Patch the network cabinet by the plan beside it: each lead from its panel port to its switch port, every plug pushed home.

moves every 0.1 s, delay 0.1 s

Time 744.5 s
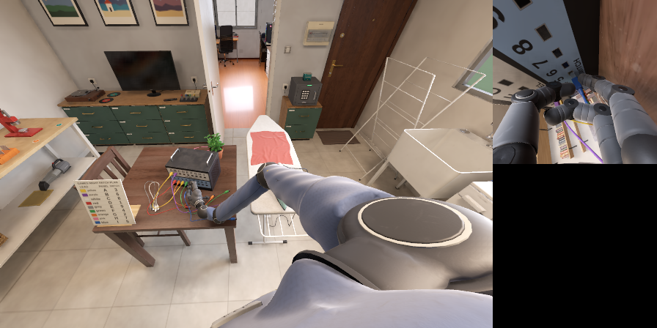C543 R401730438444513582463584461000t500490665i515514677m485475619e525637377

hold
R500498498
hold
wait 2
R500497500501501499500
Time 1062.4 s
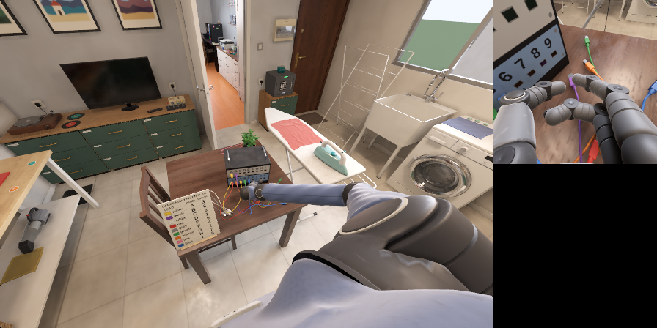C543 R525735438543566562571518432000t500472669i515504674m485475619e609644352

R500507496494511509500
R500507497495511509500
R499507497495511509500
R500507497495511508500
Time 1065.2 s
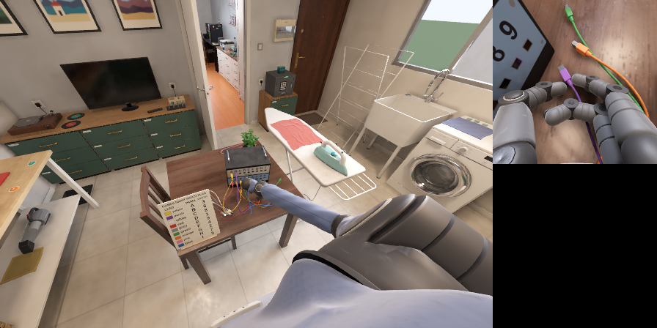C543 R526745440541580544550520416000t500475666i515504674m485475619e598666332

Rt500499500i500505502
hold
Rt500499498i500504501
R500500500499501499500
R500498501498502498500
R500498501498502497500t500499503i500500501
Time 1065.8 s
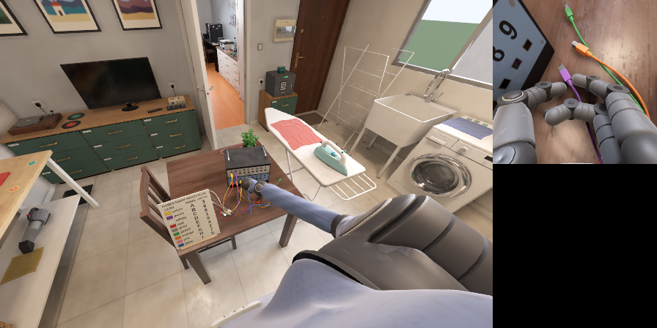C543 R526745441543580542549519415000t500474665i515505674m485475619e597667332

R500499500499502497500
R499500500t500499503i500497500
R500502500t500499502i500498499
R501503499i500499499
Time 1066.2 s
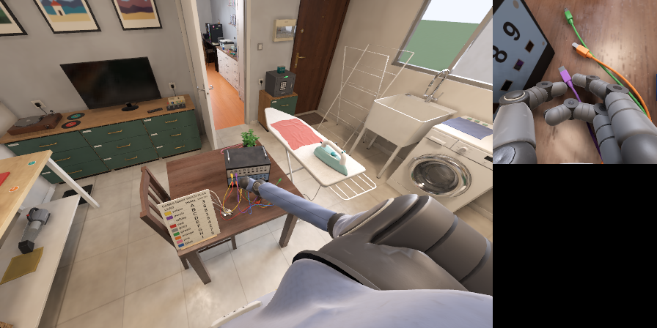C543 R526745441545579541548517414000t500475666i515504674m485475619e595667334

Rt500498500i500500499
Ri500501499
Rt500498499i500501500
hold
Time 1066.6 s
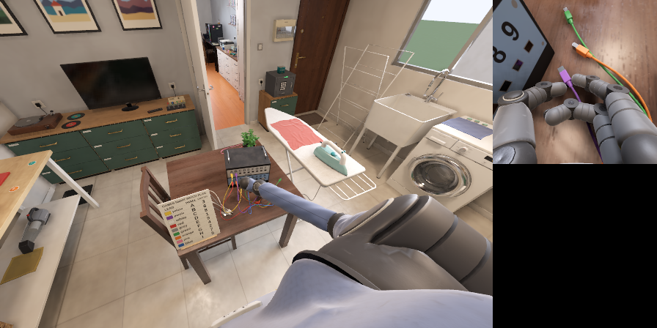C543 R527745441545579541548517414000t500475665i515504673m485475619e595666334

Rt500499500
Rt500504501i500500501
Rt500514501
Ri500501502
hold
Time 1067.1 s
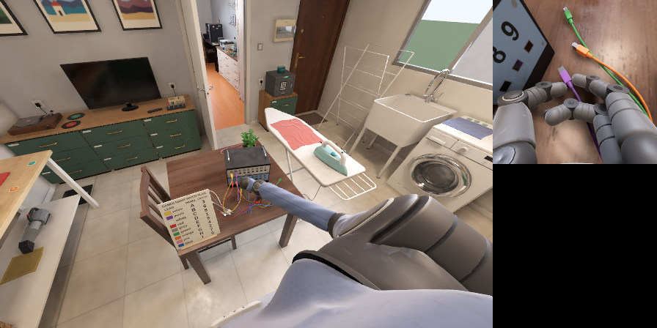C543 R526745441545579541548517414000t500478666i515505675m485475619e595666334

Rt500508499i500497499
Ri500494497
Ri500491495
Ri500489493
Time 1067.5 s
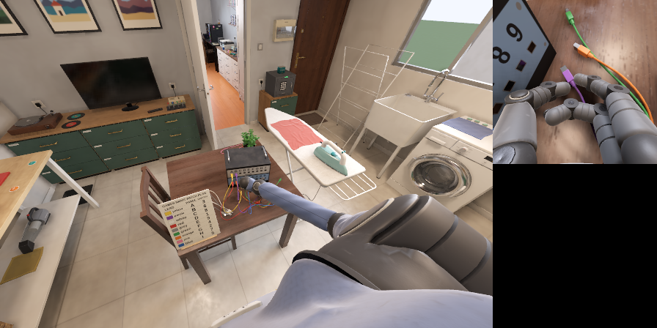C543 R526744442545579542548518414000t500481667i515507676m485475619e596666334

Ri500488493
Ri500487492
Ri500487493
Ri500486493
